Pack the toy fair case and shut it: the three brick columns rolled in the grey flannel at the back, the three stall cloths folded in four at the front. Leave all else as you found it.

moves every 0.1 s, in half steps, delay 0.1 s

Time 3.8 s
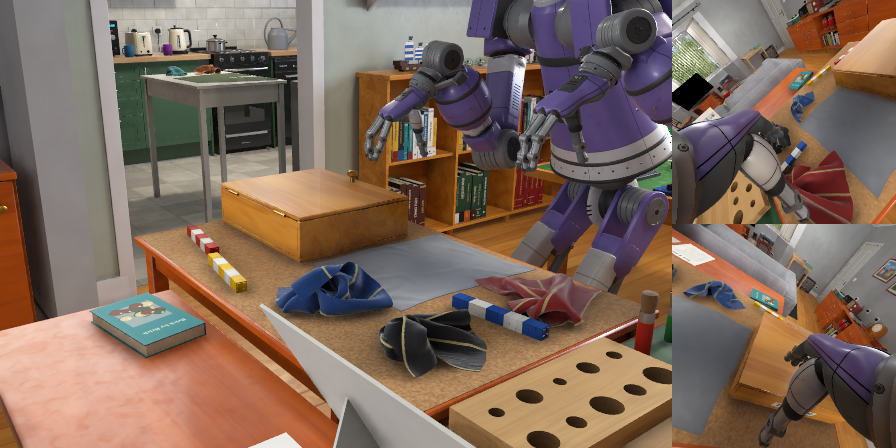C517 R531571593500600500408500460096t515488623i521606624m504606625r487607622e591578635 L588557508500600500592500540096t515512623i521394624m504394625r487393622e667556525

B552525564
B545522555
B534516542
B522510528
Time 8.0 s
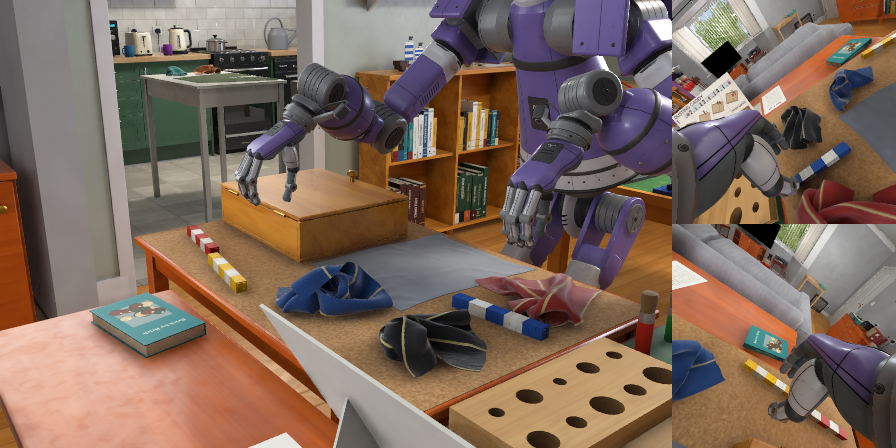C517 R467580543495600497412494452047t515516624i521578625m504578625r488579622e523558618 L569580487500600500579500562047t515484624i521422625m504422625r488421622e655564513

R441532487499502504500e478472490 L473538504500496500500
R450544488499504504500 L475546505500496500500
R457556488 L476550503
R463558490498502503500 L480550501500498500500
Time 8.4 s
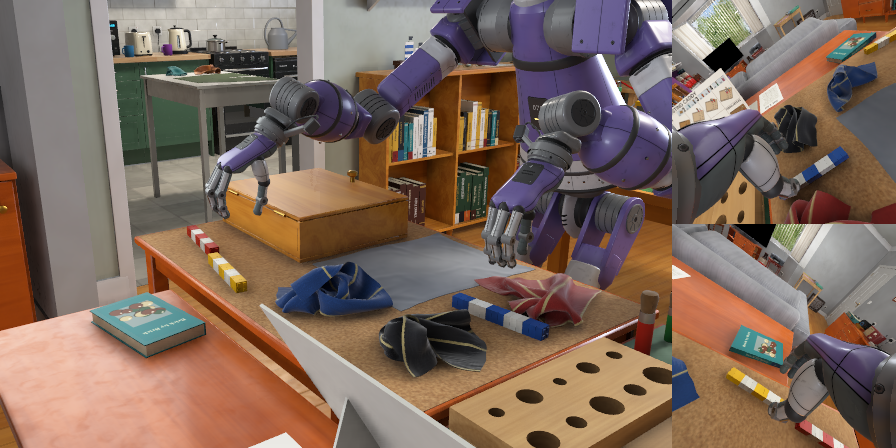C517 R455587540493600497411493454047t515516624i521578625m504578625r488579622e520553615 L563589488500600500577500564048t515485624i521422625m504422625r488421622e651568516

R470554492499502502500 L484544502500498500500
R480540494499502502500 L489532502499498502500
R489520495 L494516501499498502500
hold
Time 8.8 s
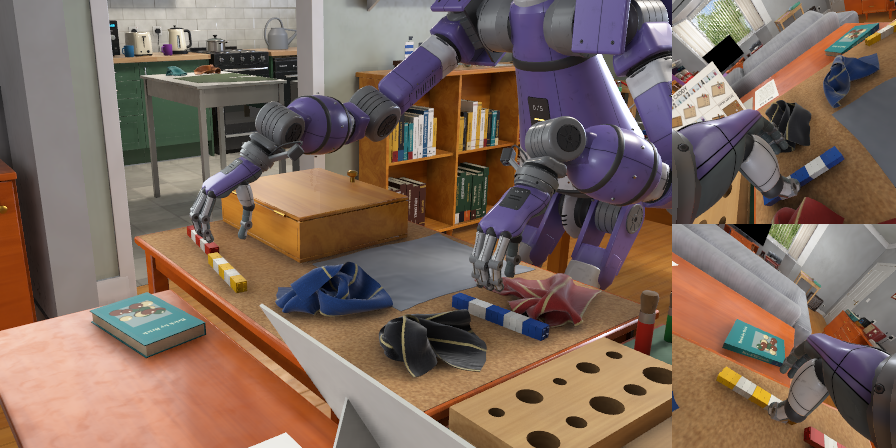C517 R449596539493600496411492456047t515516624i521578625m504578625r488579622e520551611 L560597488500600500576500565048t515485624i521422625m504422625r488421622e649570519

R501500498 L500500500
hold
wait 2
R500508500 L500506500
R501514498 L500514500
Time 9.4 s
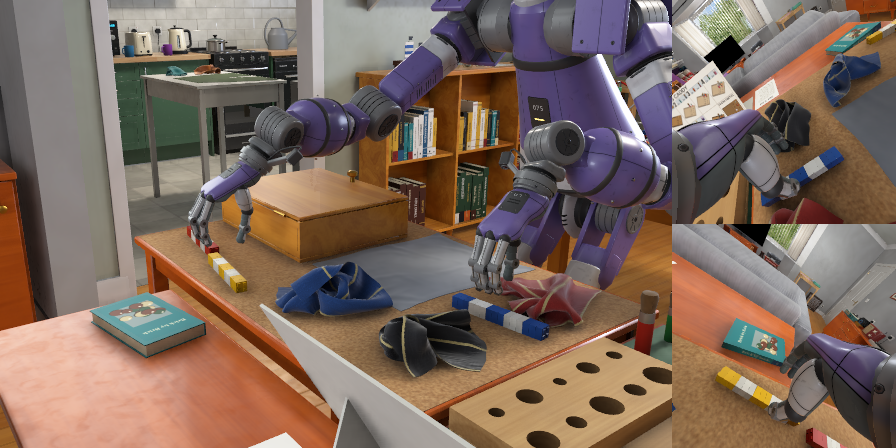C517 R449597539492600496411491456047t515516624i521578625m504578625r488579622e520551611 L560597488500600500576500565048t515485624i521422625m504422625r488421622e650570519

R501524496501500498500 L501524498
R501530496502500497500 L501528498
R501532496502500497500 L503532499
R502532494502500497500 L503534499
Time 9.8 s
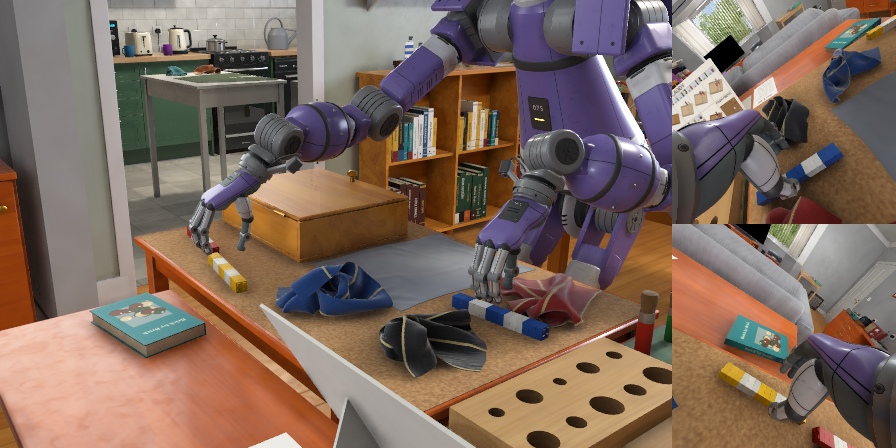C517 R449602538494600497411493456047t515516624i521578625m504578625r488579622e521551608 L560602488500600500576500565048t515485624i521422625m504422625r488421622e651571521

R500530493 L503532499500498500500
R499530494501500498500 L503530499
R501526496501500498500 L503526499
R502518497501500498500 L500520500
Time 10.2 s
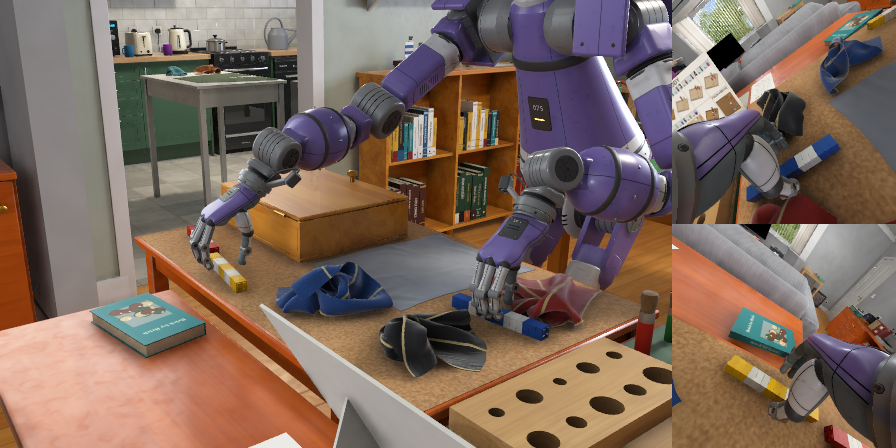C517 R449608537496600498411495455047t515516624i521578625m504578625r488579622e522548604 L561608487500600500575500566048t515485624i521422625m504422625r488421622e651572523

R501510498 L500510500
hold
hold
hold
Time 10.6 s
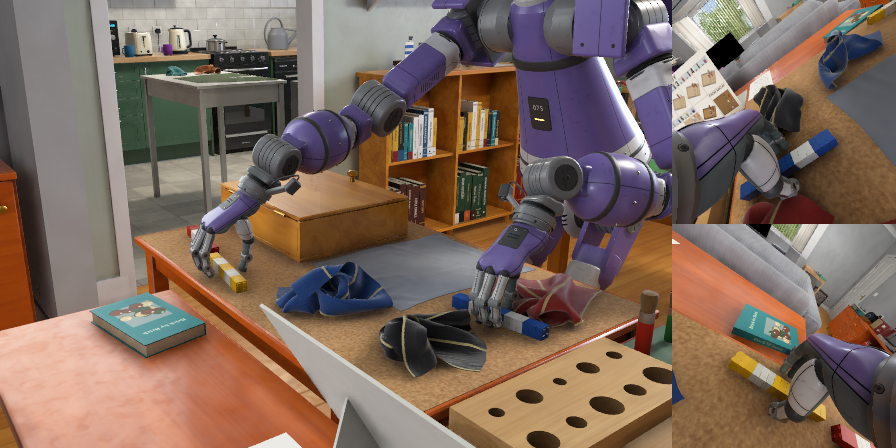C517 R449610536496600499411496455047t515516624i521578625m504578625r488579622e522548603 L561610487500600500575500566048t515485624i521422625m504422625r488421622e651572524

Rt500505500i500496500m500496500r500495500 Lt500495500i500505500m500505500r500505500
hold
Ri500496500m500496500r500495500 Li500505500m500505500r500505500
Rt500503500i500496500m500496500r500495500 Lt500496500i500505500m500505500r500505500
Rt500503500i500496500m500496500r500495500 Lt500496500i500505500m500505500r500505500
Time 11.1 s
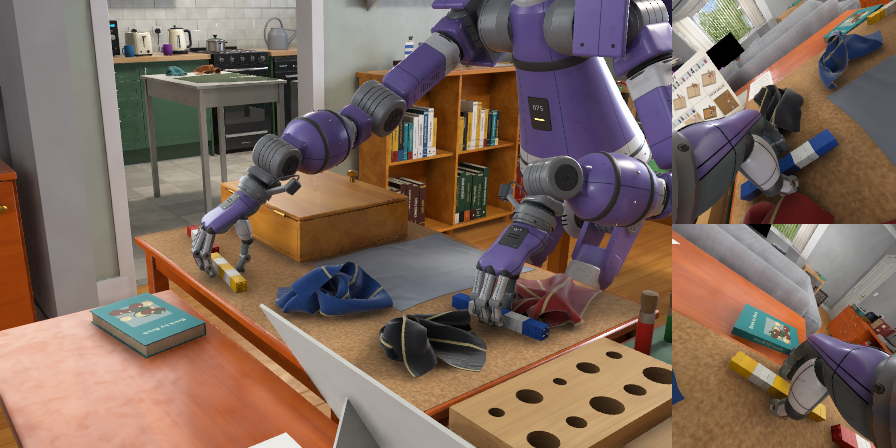C517 R449610536496600499411496455037t515521624i521573625m504573625r488573622e522548603 L561610487500600500575500566037t515480624i521428625m504428625r488427622e651572524

Rt500503500i500496500m500496500r500495500 Li500505500m500505500r500505500
Rt500503500i500496500m500496500r500495500 Lt500496500i500505500m500505500r500505500
Rt500503500i500496500m500496500r500495500 Lt500496500i500505500m500505500r500505500
Rt500503500i500496500m500496500r500495500 Lt500496500i500505500m500505500r500505500
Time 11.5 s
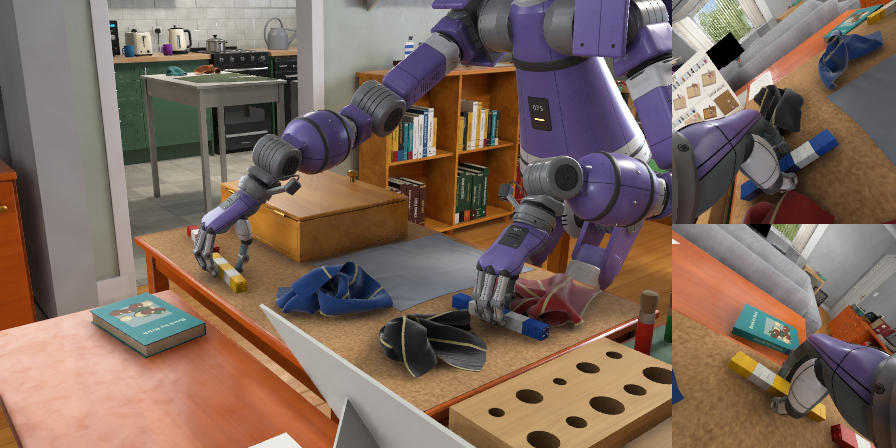C517 R449610536496600499411496456029t515524624i521568625m504568625r488567622e522548603 L561610487500600500575500566026t515475624i521434625m504434625r488433622e651572524

Rt500503500i500496500m500496500r500495500 Lt500496500i500505500m500505500r500505500
Rt499503500i500496500m500496500r500495500 Lt500496500i500505500m500505500r500505500
Rt499504500i500496500m500496500r500495500 Lt500496500i500505500m500505500r500505500
Rt500504500i500496500m500496500r500494500 Lt499500500i500506500m500505500r500505500
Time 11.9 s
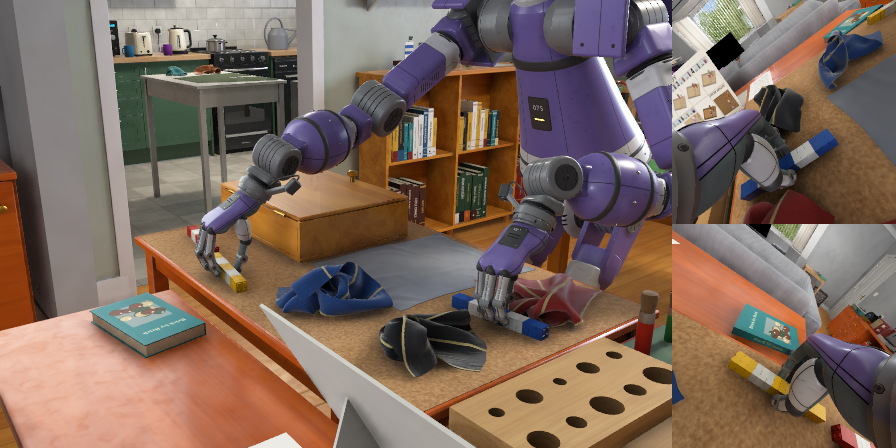C517 R449610537496600499411496456021t515527624i521563625m504563625r488561622e522548603 L561610487500600500575500566018t515472625i521439626m504439625r488439622e651572524

Rt500504500i500496500m500496500r500494500 Lt500495499i500502499m500500499r500505500
Rt500499500i500496500m500496500r500500499 Lt501488497i500505498m500501499
Ri500501500m500496500r500501499 Lt502480494i500506497m500502498r500503499
Rm500496500 Li499508497m500504498r500503499
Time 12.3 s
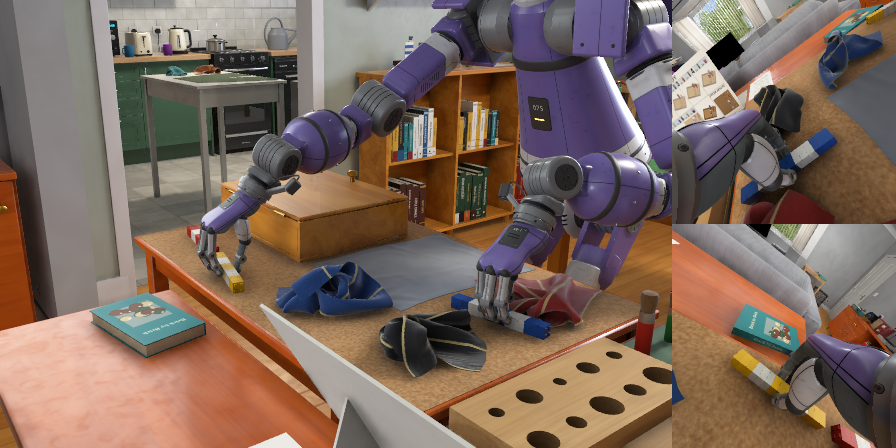C517 R449610536496600499411496455018t515527625i521560626m504559625r487559621e522548603 L561610487500600500575500566016t516471624i521440626m504440625r487442622e651572524

Rt500503500i500499500m500501500 Li499511496m500505498r500504498
Rt501510498i500494499m500500499 Lt500483495
Rt501517496i500490498m500498499r500499500
Rt501519495i499489497m500495498r500498499 Lt499483495r501502499
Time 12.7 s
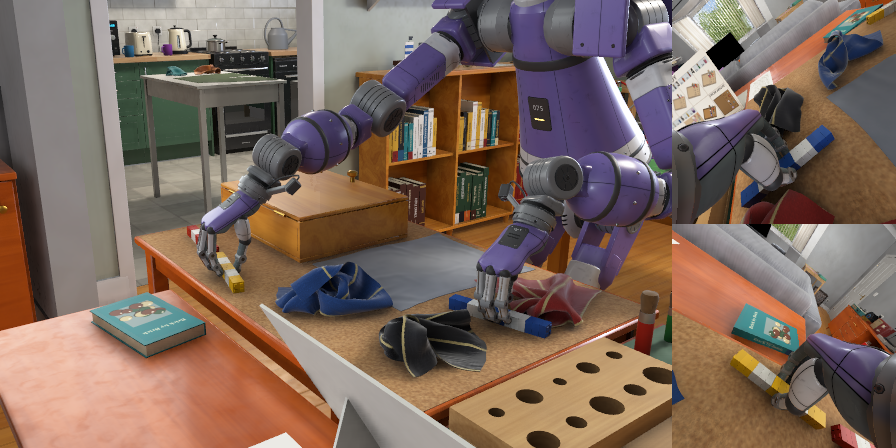C517 R449610536496600499411496456016t515529624i521560626m504560625r487559621e522548603 L561610487500600500575500566015t517470624i521440625m504441625r487443621e651572524

Rt501517495i499489496m500494498
Rt501517495i499488496m500493498
hold
Rt501518495
hold
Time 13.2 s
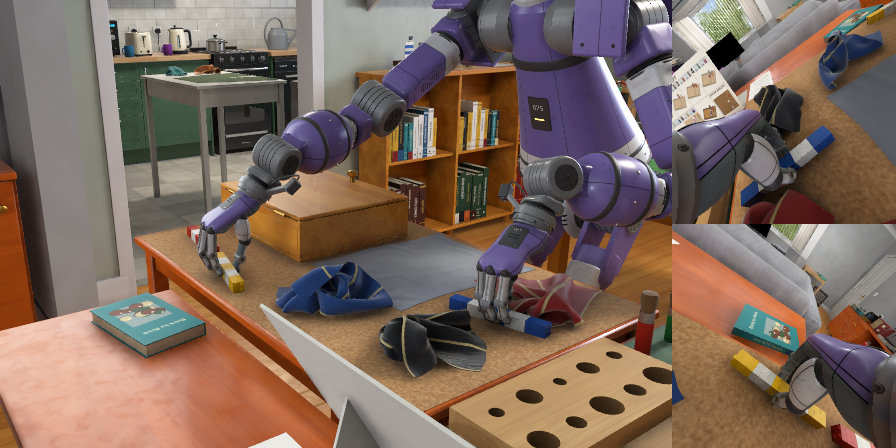C517 R449610536496600499411496455015t515529625i521559626m504558626r487558621e522548603 L561610487500600500575500566015t516470624i521440625m504441625r488443622e651572524

hold
R500492500 L500492500
R500482500 L499482502
R500470500 L497468501
R501464503 L496462502t498483495
R501458503 L497458505
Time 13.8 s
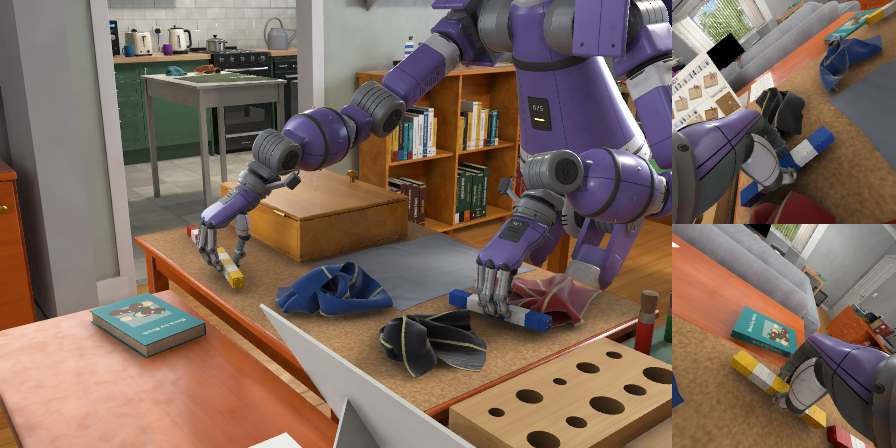C517 R449606536496600499411496455015t515529625i521559626m504559626r487558621e521549605 L561606488500600500575500566015t516470624i521440625m504441625r488443622e651571522

R502458501m501494497r500500501 L493462510
R504460501 L487468520500502500500
R505468503499498497500 L479480534
R506474506499496497500r500497499 L472488549500504500500
